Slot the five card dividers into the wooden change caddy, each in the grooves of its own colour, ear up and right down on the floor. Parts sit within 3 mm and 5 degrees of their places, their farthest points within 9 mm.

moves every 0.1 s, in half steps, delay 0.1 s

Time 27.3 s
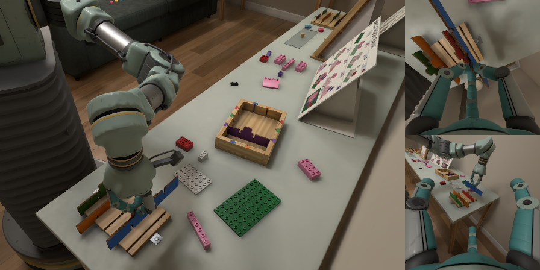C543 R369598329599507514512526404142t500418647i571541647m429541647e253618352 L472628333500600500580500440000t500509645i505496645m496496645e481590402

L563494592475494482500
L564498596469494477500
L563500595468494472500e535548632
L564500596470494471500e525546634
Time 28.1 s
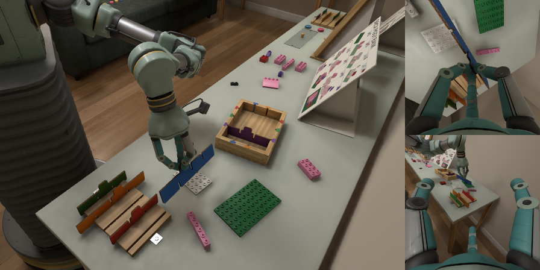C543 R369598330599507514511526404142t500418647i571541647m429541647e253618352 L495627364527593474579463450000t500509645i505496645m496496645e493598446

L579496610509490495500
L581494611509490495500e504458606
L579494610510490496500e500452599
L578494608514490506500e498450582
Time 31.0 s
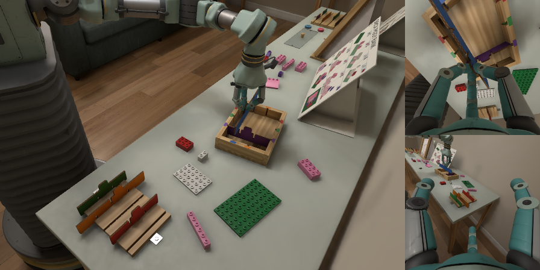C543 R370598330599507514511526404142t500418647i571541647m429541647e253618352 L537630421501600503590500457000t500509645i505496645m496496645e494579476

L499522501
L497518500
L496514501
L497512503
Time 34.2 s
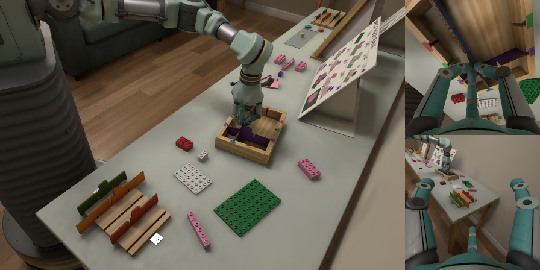C543 R369598330599507514511526404142t500418647i571541647m429541647e253618352 L537645421500600500591500458004t500512646i508494646m494494646e493583477

Lt500505500i505498500m494497500
Li505498501m493497501
L496496501t500502501i505498501
hold
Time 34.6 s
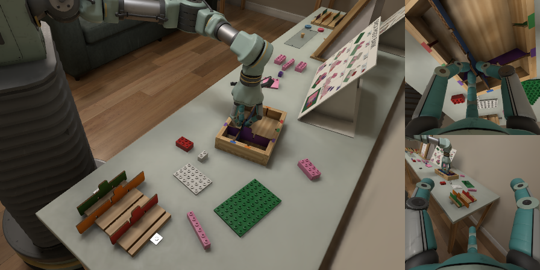C543 R370598330599507514511526404142t500418647i571541647m429541647e253618352 L537645422500600500591500458015t500517646i512493646m488492646e493583477

L497496500
L499486501m499500500
L497474500
L492458494
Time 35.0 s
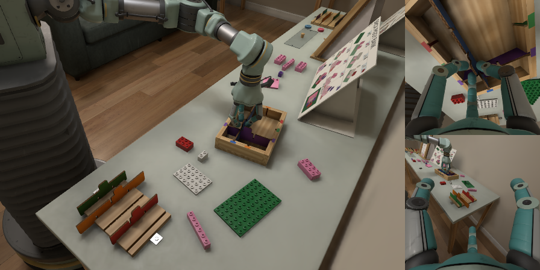C543 R370598330599507514511526404142t500418647i571541647m429541647e253618352 L537645421500600500591500458018t500517647i514492647m486491647e493583477

L481452483
L460460461497502494500
L439476439495504489500
L426490425489506477500
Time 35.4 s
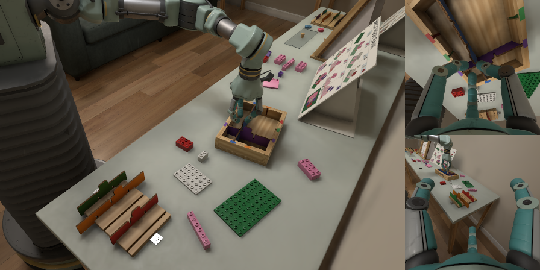C543 R370598330599507514511526404142t500418647i571541647m429541647e253618352 L534638417501600499590498457018t500517647i515492647m486491647e494581476

L420498422484506468500
L419502420481506460500
L416502420480508461500e497532491
L412504413481508468500
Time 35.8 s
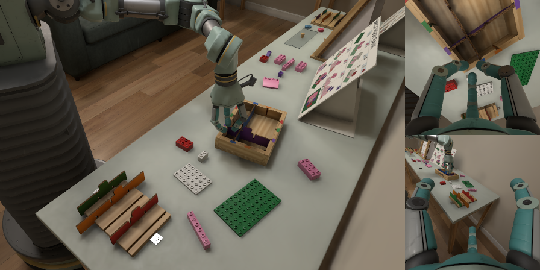C543 R369598330599507514511526404142t500418647i571541647m429541647e253618352 L521638403520597491586478455018t500517647i515492647m486491647e493582477

L409502404484510480500
L406502399486510491500
L406500396492510500500
L405500397493510504500
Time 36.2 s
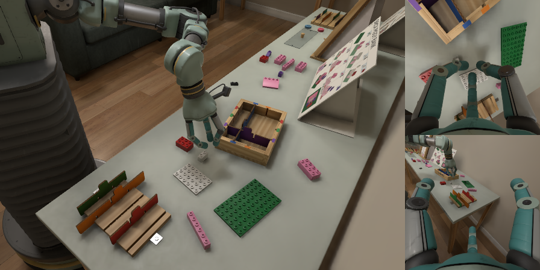C543 R369598330599507514511526404142t500418647i571541647m429541647e253618352 L506639387531593480580464453018t500517647i515492647m486491647e493595466

L405498397494510508500
L408498400495512515500
L412496402501512524500e483536384
L422496409506512533500e480524386
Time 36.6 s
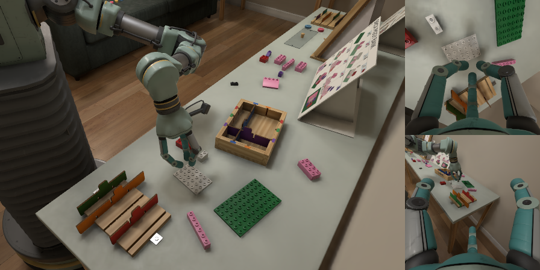C543 R369598330599507514511526404142t500418647i571541647m429541647e253618352 L490639369524594476580467449018t500517647i515492647m486491647e491603447

L426496413510510540500
L430496418512510544500
L428498419512512541500
L431500422508510531500
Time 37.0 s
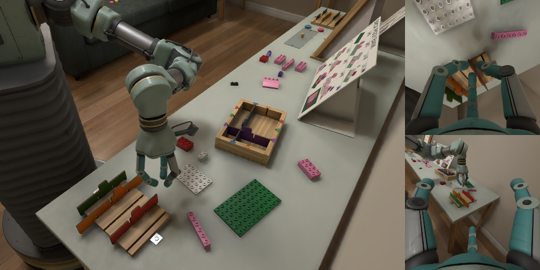C543 R369598330599507514511526404142t500418647i571541647m429541647e253618352 L477639354500598481581489443018t500517647i515492647m486491647e488604428

L437506430504508518500
L452518449500504508500
L468528469
L485534487e476534484
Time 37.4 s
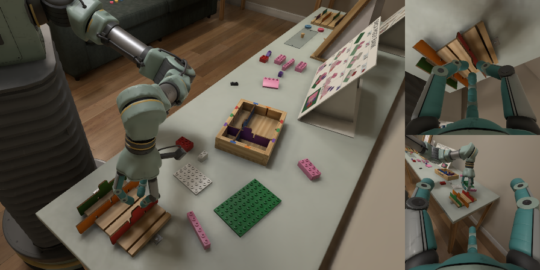C543 R369598329599507514511526404142t500418647i571541647m429541647e253618352 L466641342488598484579500439018t500517647i515492647m486491647e483606417

L493530496
L499520501
hold
hold
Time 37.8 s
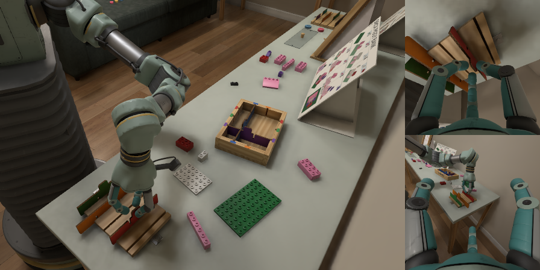C543 R369598330599507514511526404142t500418647i571541647m429541647e253618352 L465646341488598484579500439018t500517647i515492647m486491647e481610417

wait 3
L501498501
L503498503
hold
hold
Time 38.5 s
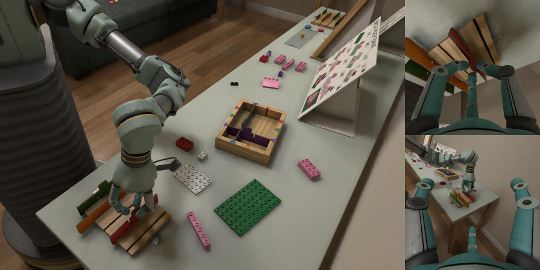C543 R369598330599507514511526404142t500418647i571541647m429541647e253618352 L465646341488598484579500439018t500517647i515492647m486491647e481610417

hold
Lt500495500i497502500m503502500
Lt500494500i496502500m504503500
Lt500494500i496502500m504503500
Lt500494500i496503500m504503500
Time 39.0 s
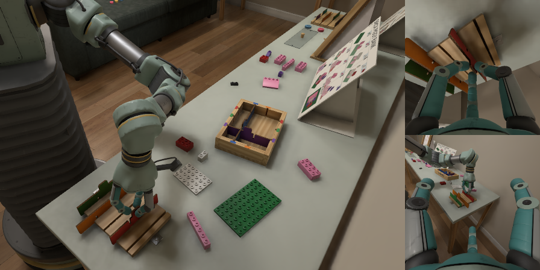C543 R369598330599507514511526404142t500418647i571541647m429541647e253618352 L465646341488598484579500439010t500512647i512493647m488493647e481610417

Lt500499500i496503500m505503500
Lt500500499i495503499m500500499
Li494504499
Li494504499m499500499
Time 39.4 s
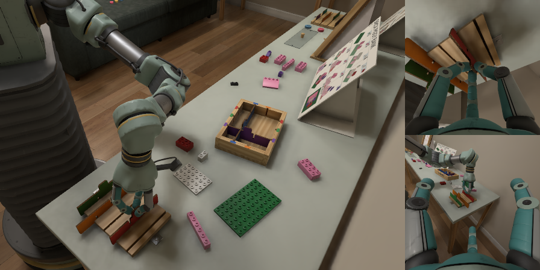C543 R369598330599507514511526404142t500418647i571541647m429541647e253618352 L465646341488598484579500439006t500512647i508495647m490494646e481610417

Lt500491496i491506494m510506495
Lt500478488i477514481m525515483
Lt500468478i468520465m535520468
Lt500467475i466521462m535521464
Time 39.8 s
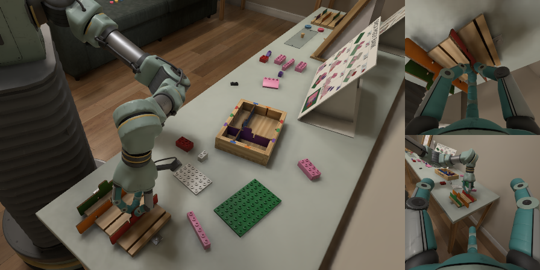C543 R369598330599507514511526404142t500418647i571541647m429541647e253618352 L465646341488598484579500439000t500510646i504496646m494496645e481610417

Lt500468476
L499492501m534521465
L500486503
L501472501
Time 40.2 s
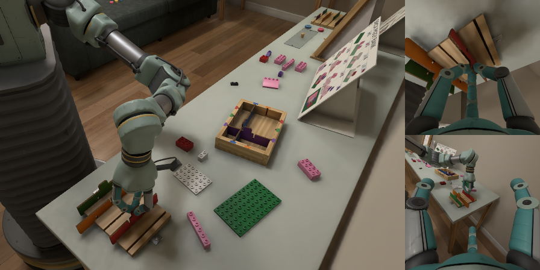C543 R369598330599507514511526404142t500418647i571541647m429541647e253618352 L465645341488598484579500439000t500509646i504496645m495496644e481610417

L500458503
L500442500
L499432501
L500436503
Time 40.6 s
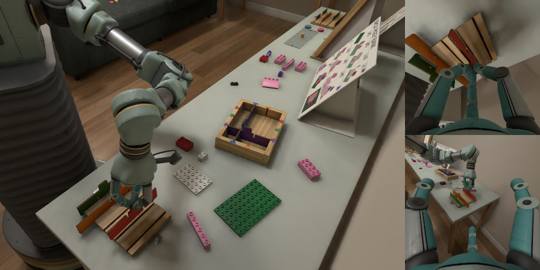C543 R369598330599507514511526404142t500418647i571541647m429541647e253618352 L466637341488598483579500439000t500509646i504496645m494496644e483604416

L500446503
L500466503
hold
hold
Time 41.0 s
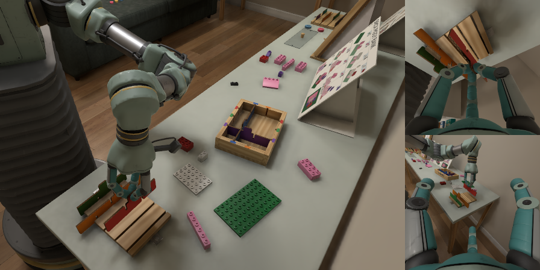C543 R369598330599507514511526404142t500418647i571541647m429541647e253618352 L465631341488598483579500439000t500509646i504496645m494496644e485598415

hold
L504490507
L511482514500498500500
L527478535501492499500
L544480555500482497500e524486549
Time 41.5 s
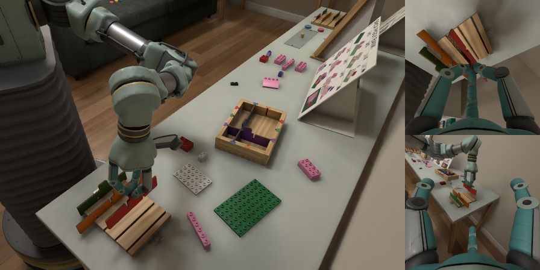C543 R369598329599507514511526404142t500418647i571541647m429541647e253618352 L467629343488598484580500440000t500509646i504496645m494496644e487597417

L558486569500472492500e528492570
L562492574496464487500
L559496571495460480500
L556498568491458476500
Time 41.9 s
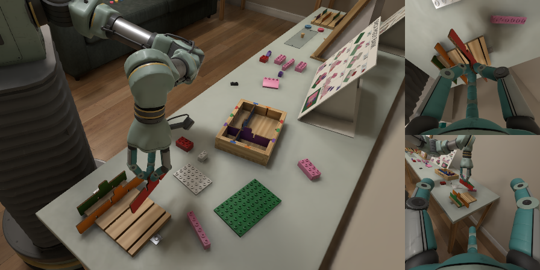C543 R369598330599507514511526404142t500418647i571541647m429541647e253618352 L478627355498598481590493456000t500509646i504496645m494496644e492595430

L553498568491460476500
L555500569489460477500
L558500572489458480500
L560500572488456481500
